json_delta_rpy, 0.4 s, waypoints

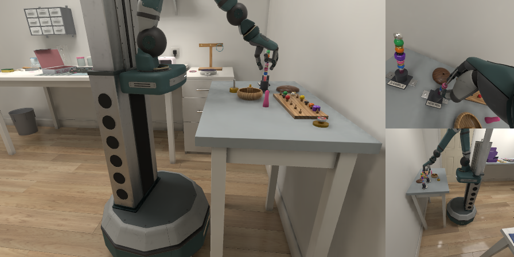R 497 137 902, 4 26 -97, 100 -8 2, 14, tips 15 26 124, 15 67 125, 7 43 68. Base. Camera 477 -845 1033, -27 88 -39, 96 28 -3

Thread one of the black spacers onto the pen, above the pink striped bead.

{"arm": {"position": {"x": 1.6, "y": -21.6, "z": 4.4}, "rotation": {"roll": 0.0, "pitch": 0.0, "yaw": -2.8}, "grip": 0.12, "thumb": {"thumb_x": 0.3, "thumb_y": 0.6, "thumb_z": 0.5}, "index": {"index_x": 0.0, "index_y": -1.0, "index_z": 0.0}, "middle": {"middle_x": 0.0, "middle_y": -1.3, "middle_z": 4.8}}, "base": {"forward": 0.1, "left": 0.0, "turn_left": 0.0}}
